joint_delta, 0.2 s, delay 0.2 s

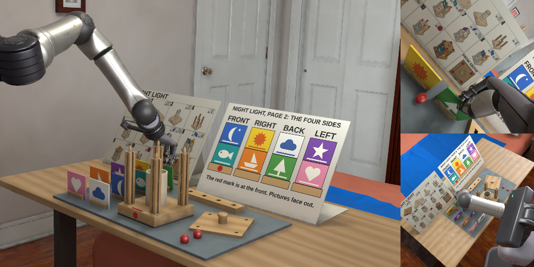R joints 110 -4 -35 100 -40 30 69, 508 -354 83, 0 1 -100, 91 -42 0, 0, tips 13 31 104, 20 43 106, 5 44 105, -8 34 50. Torso joints 823. Base. Camera -1076 -964 526, 94 29 -20, 31 -95 4

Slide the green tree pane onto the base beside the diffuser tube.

R656481539567475311620499t500507498i499496499m500498499r500501498 B500500500
